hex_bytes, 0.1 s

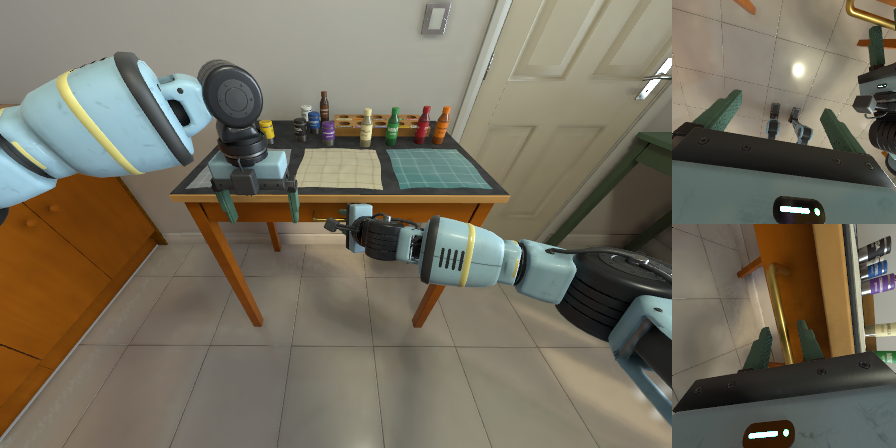R 20 411 472, -35 47 81, 0 -86 51, 36. L -139 278 333, 0 100 0, 100 0 0, 110. Base. Head 0 42. Camera 1185, 0 67 74, 100 0 0

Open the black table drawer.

7FD80680D800800800AC0800800800800800800000800800800800800
